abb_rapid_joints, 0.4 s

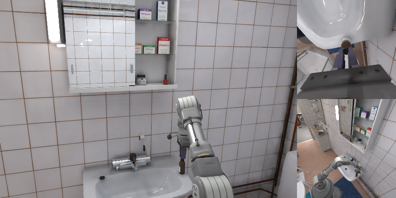R joints 51 49 -16 82 14 51 69, 302 -511 123, 0 -2 -100, 64 -77 1, 15. Torso joints 145. Camera -65 647 784, 46 -86 -24, -88 -47 2
MoveAbsJ [51.5,48.7,-16.2,81.6,14.5,50.9,68.8], vmax, fine, tool0;
g_MoveTo 15.4;
Set_torso [145.2];

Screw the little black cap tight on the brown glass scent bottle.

MoveAbsJ [51.0,50.8,-16.9,81.4,15.7,49.8,72.2], vmax, fine, tool0;
Set_torso [144.4];
